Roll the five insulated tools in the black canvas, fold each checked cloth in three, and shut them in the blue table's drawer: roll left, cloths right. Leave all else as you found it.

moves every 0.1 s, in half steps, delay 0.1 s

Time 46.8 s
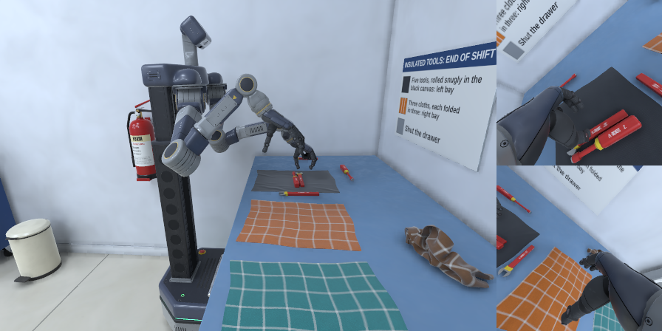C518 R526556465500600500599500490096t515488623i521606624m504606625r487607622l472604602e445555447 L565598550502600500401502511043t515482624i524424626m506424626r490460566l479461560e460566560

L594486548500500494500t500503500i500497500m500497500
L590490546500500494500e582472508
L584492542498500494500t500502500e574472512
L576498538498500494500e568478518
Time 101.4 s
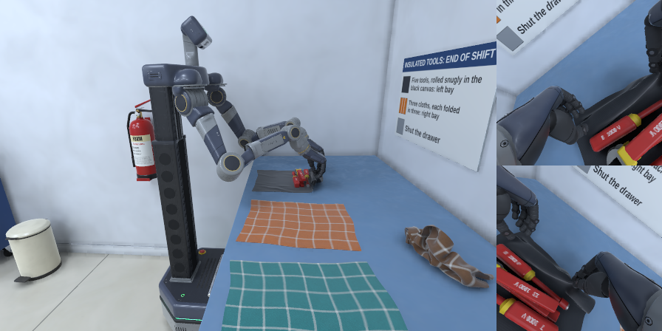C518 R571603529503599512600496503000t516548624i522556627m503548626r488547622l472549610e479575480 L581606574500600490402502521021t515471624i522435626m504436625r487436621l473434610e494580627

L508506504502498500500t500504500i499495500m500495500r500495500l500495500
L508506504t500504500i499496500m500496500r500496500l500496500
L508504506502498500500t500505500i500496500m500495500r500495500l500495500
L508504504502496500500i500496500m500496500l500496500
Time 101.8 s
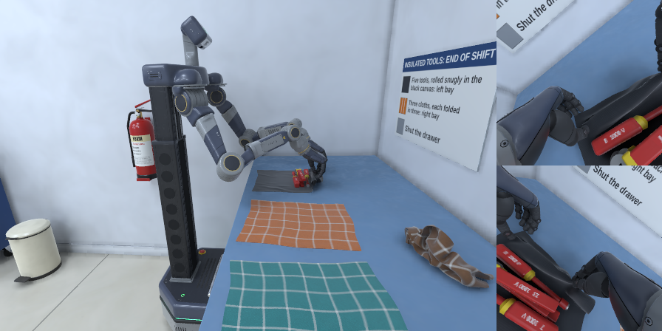C518 R571603529503599512600496503000t516548624i522556627m503548626r488547622l472549610e479575480 L583607574500600491402502520030t515476624i521430625m504431625r487430621l472428610e495579627

L506504504t500504500i500496500m500496500r500497500l500496500
L504504504t500503500i500497500m500497500r500497500l500497500
L502502502
L502502502502498500500
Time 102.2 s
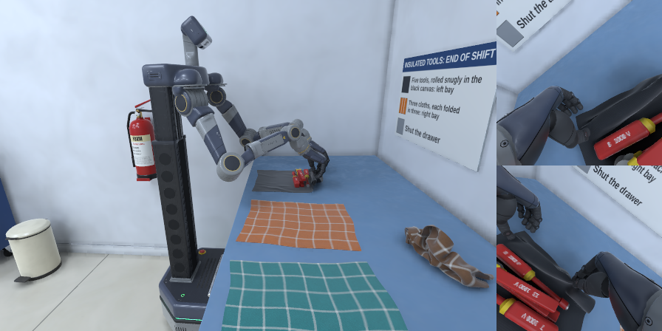C518 R571603529503599512600496503000t516548624i522556627m503548626r488547622l472549610e479575480 L585608575500600492402502518040t515480624i521425625m504426625r487425621l472423610e496578627

hold
L498498500
hold
hold
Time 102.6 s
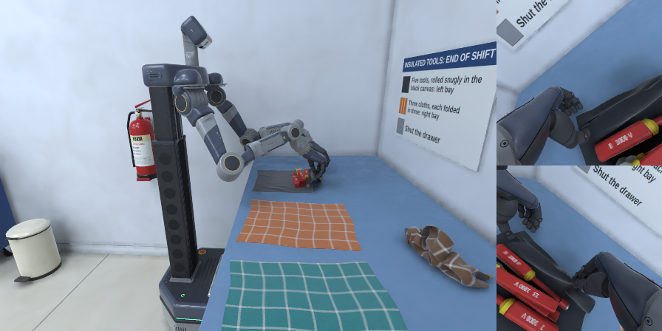C518 R571603529503599512600496503000t516548624i522556627m503548626r488547622l472549610e479575480 L585609575500600493402501517041t515481624i521425625m504425625r487424621l472422610e496578626

L496502500i500501500m500501500r500501500
L496504498i500500501m501500500r500502500l500502499
L494508496t501495500i500502500m500501500
L492510496t500497501i500504500m500503500r500503500l500501500
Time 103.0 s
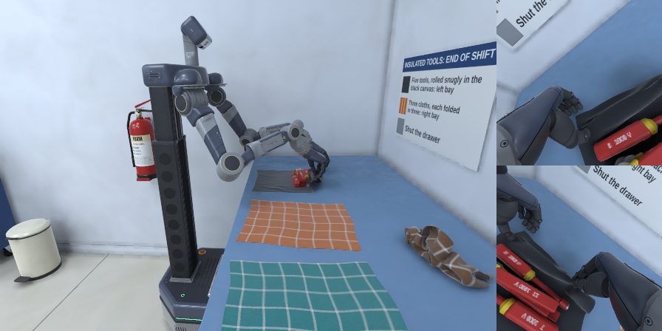C518 R571603529503599512600496503000t516548624i522556627m503548626r488547622l472549610e479575480 L585609575500600493402501517041t515481624i521425626m504425625r487425622l472424609e496578626

L494512498t500495500i500505499m500502500l500502500
L496512498t501487497i500509498m500505499
L496512500t500501500i500499500m500501500
L498510500t500504501i500497501
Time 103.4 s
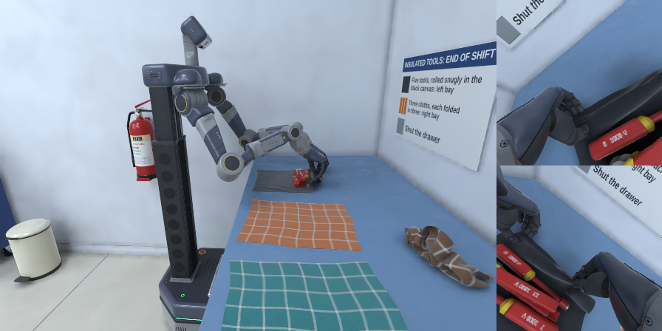C518 R571603529503599512600496503000t516548624i522556627m503548626r488547622l472549610e479575480 L584612575500600493402501518025t516471623i521433624m504429625r487428621l472426609e495579626

L498508500i500496501
L498504500
L498502500
Lt500501500
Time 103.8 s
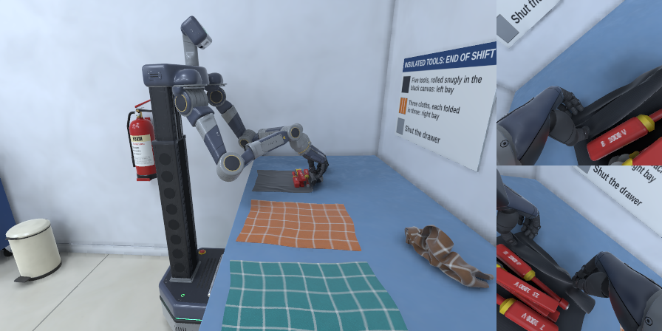C518 R571602529503599512600496503000t516548624i522556627m503548626r488547622l472549610e479575480 L584614575500600493402501518033t515477624i521429626m504429625r487428621l472426609e494580626

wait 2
L496502502t500495500i500505500m500504500r500505500l500506500
hold
L494502502i500506500m500504500r500505500l500505500
Lt500496500i500506500m500504500r500505500l500505500
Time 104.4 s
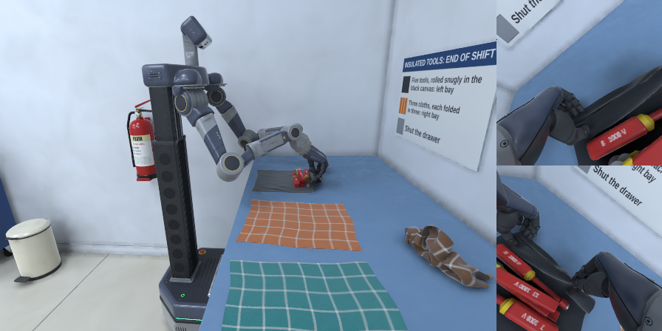C518 R571603529503599512600496503000t516548624i522556627m503548626r488547622l472549610e479575480 L584614575500600493402501518027t515474624i521432626m504432625r487432621l472431609e494580626

L494502500t500496500i500506500m500504500r500505500l500505500
L494502500t500496500i500506500m500504500r500505500l500505500
L494502502t500496500i500506500m500504501r500505500l500505500
L494502502t500496500i500506500m500504501r500505500l500505500
